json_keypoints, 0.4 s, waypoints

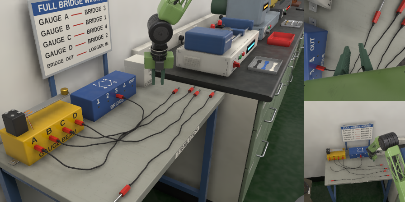R 864 -197 72, 3 -17 -98, -99 -12 -1, 25. Base. Camera 831 842 542, 5 -88 -47, -100 -5 0
{"arm": {"points": [861.1, -176.3, 189.7, 886.6, -194.2, 71.7, 842.2, -199.5, 71.4]}, "base": [0.0, 0.0, 0.000]}

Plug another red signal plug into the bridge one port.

{"arm": {"points": [809.1, -223.6, 178.0, 823.0, -250.6, 59.7, 780.8, -236.0, 59.9]}}
